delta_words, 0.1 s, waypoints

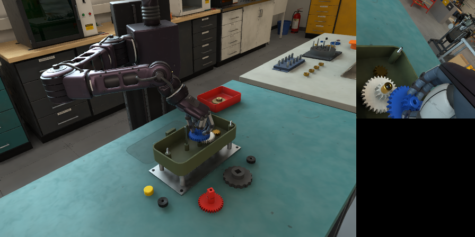R 36 406 619, 1 100 2, 96 0 -26, 19, tips 12 23 104, 20 55 105, 5 55 105, -8 35 47, -18 35 42. Camera 518, -3 51 86, 100 6 0

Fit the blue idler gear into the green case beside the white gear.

R down 3 tipaway 0 close 14t501511497i499494498m500494498r500499501l501499501
